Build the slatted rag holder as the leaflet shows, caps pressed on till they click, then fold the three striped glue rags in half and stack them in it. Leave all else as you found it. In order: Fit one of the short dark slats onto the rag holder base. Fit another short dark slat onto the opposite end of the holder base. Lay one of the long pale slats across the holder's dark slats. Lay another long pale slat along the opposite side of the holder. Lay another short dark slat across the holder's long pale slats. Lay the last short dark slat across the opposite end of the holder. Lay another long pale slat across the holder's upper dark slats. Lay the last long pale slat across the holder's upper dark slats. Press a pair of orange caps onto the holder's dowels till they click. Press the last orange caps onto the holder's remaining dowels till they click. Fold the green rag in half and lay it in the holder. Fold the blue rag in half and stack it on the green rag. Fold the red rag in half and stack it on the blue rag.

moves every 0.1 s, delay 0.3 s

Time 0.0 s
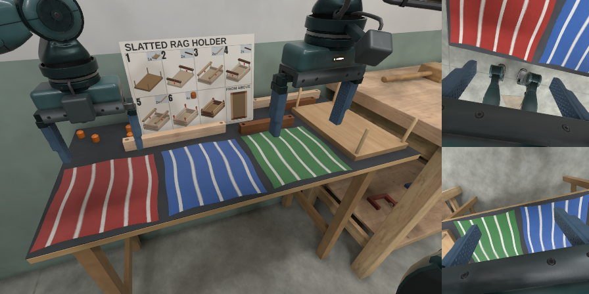C537 R537550329500600500405500469110e603507298 L448562329500600500595499531110e398518273 E482537

hold
E497511
E489535
E480564
E474583
E475580
E483555
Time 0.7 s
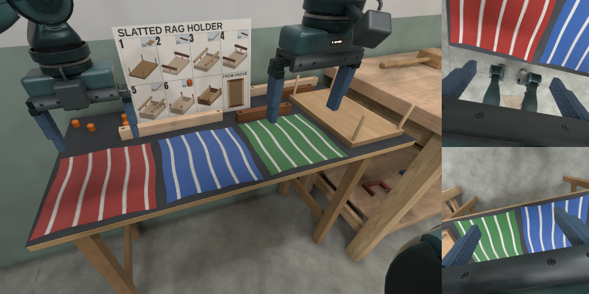C541 R534548331500600500406500467110e602505302 L445560328500600500594499534110e397517271 E480541

hold
hold
hold
hold
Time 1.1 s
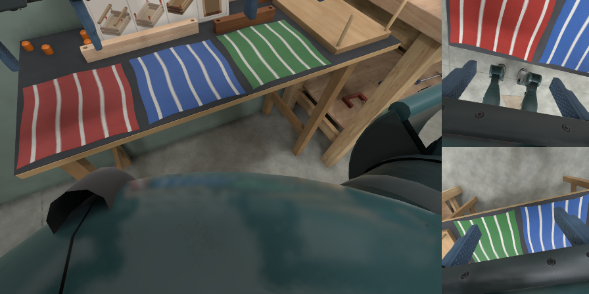C559 R524542337500600500409500458110e594499315 L436554326500600500590499543110e393511264 E475559

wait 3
B502498500
B505494500
B509489500
B513485500
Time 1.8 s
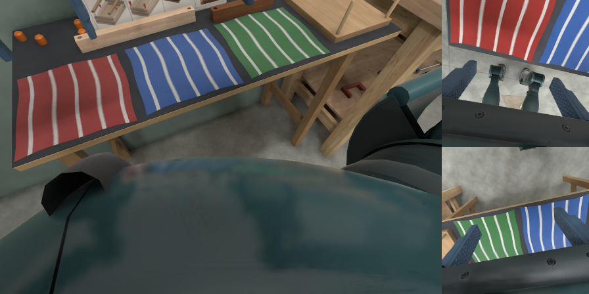C560 R524542338500600500410500457110e593499316 L435554326500600501590499543110e393510264 E474560

B517481500
B520477500
B523473500
B525470500
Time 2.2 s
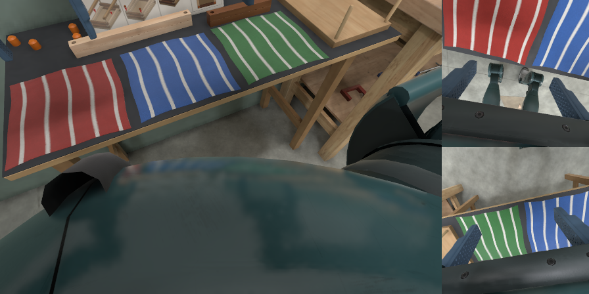C560 R524542338500600500410500457110e593499315 L435554326500600501590499543110e393510263 E474560

B527469500
B529467500
B530465500
B531463500
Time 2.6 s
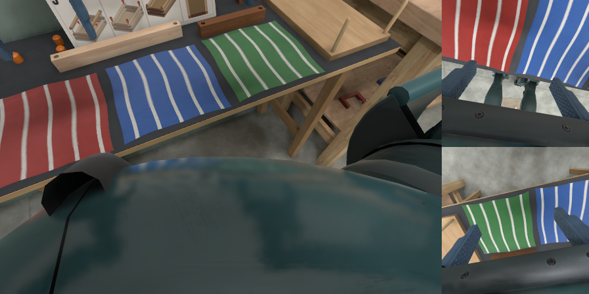C560 R524542338500600500410500457110e593499314 L435554326500600501590499543110e392510262 E474560

B531464500
B531464500
B530465500
B529466501
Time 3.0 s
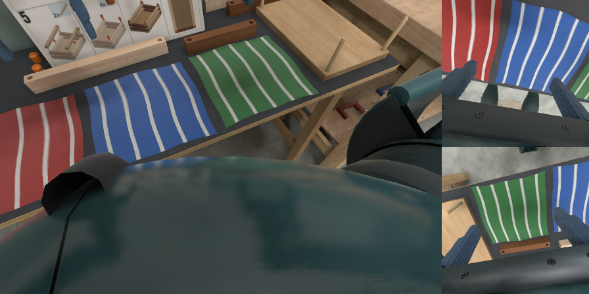C560 R524542338500600500410500457110e592499314 L435554326500600501590499543110e392510262 E474560

B528467501
B525470500
B522474499
B520477500
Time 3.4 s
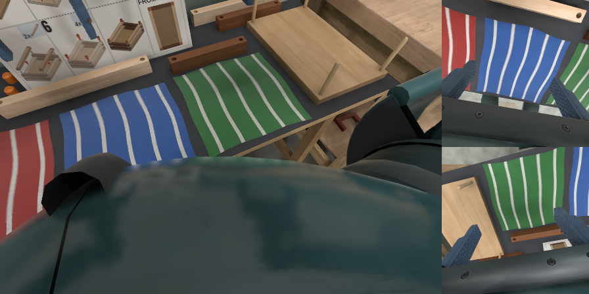C560 R524542338500600500410500457110e593499314 L435554326500600500590499543110e392510262 E474560

B517481500
B514484500
B509489500
B505493500
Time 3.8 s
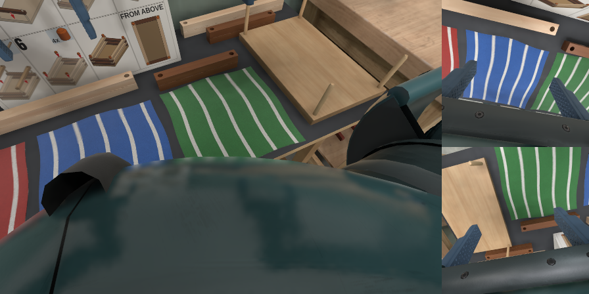C560 R524542338500600500410500457110e593499315 L435554326500600500590500543110e392510263 E474560

hold
hold
hold
hold
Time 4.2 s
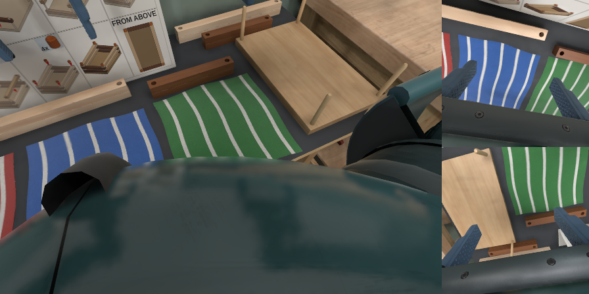C560 R524542338500600500410500457110e593499316 L435554326500600500590500543110e393510264 E474560

hold
E498497
E488479
E471451
E457426
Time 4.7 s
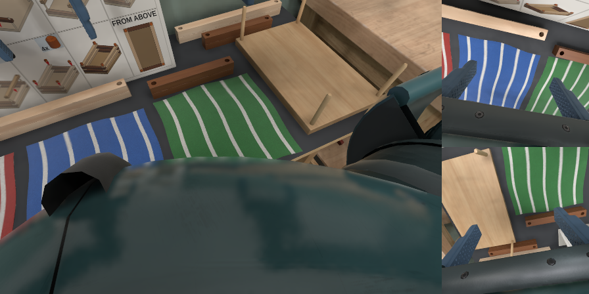C560 R524542338500600500410500457110e593499316 L435554326500600500590499543110e393510264 E474560

E453420
E463437
hold
hold
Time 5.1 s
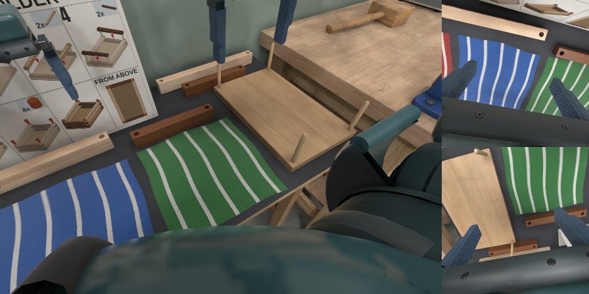C548 R510546337500600500416500446110e582503324 L424558314500600501584499554110e390514247 E467548

hold
hold
hold
hold
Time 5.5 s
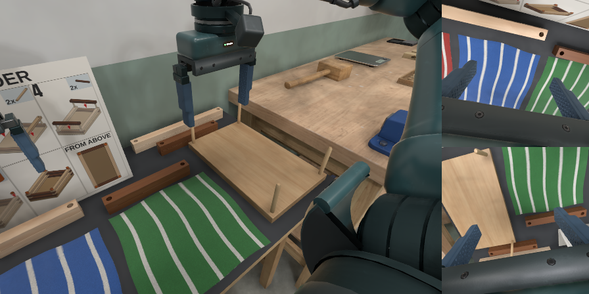C538 R500549336500600500422500438110e573506330 L416561304500600501578499562110e389518235 E461538

hold
R499501500500501500460
R498502500500503500460
R495503501500505500460
R493504501500507500460
R491506501500510500460
R489508502500512500463
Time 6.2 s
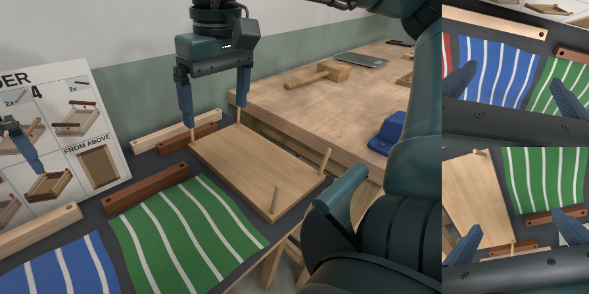C538 R499550336500600500420500440099e572506330 L416562304500600501578499563110e389518235 E461538

R486509502500514500500
R485510502500516500500
R484510502500517500500
R484511502500517500500e485493501
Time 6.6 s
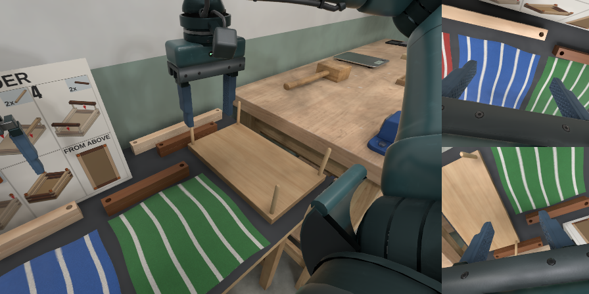C538 R495552336500600500412500452063e569505331 L416561304500600501578499563110e389518235 E461538

R484511502500517500500e486493500
R484510502500517501500e486495501
R484510502500517501500e485496502
R484510502500517500500e484496501
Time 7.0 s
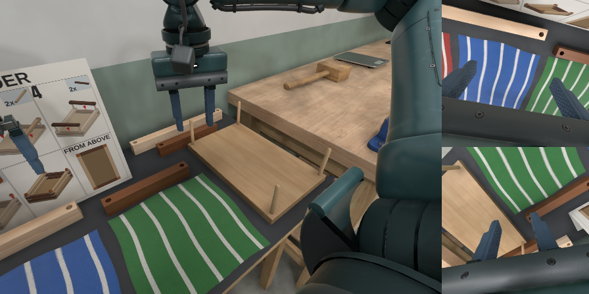C538 R488557337501600500403501476044e562503332 L416562304500600501578499563110e389518235 E461538

R484511502500517500500e484497501
R485511502500517500500e484497501
R485510503500516500500
R484510502500516501500
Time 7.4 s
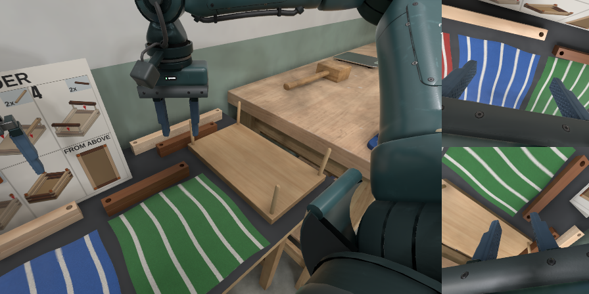C538 R481561338500600500400500502044e555500333 L416562304500600501578499563110e389518235 E461538

R484510502500517501500e485504504
R484511502500517500500e484508506
R484511502500517500500
R484512502500516500500
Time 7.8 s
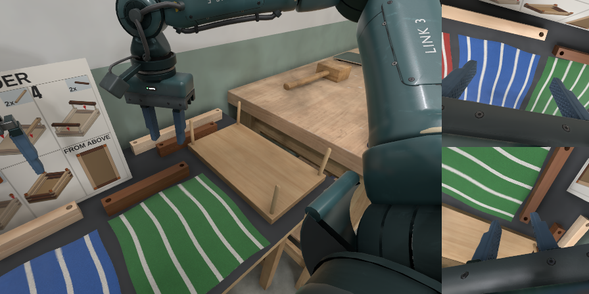C538 R474566339500600500404500528044e547500333 L416562304500600501578499563110e389518235 E461538

R484513502500516500500
R484516502500517501500
R484520502500517501500
R485524502500516500500e482511504
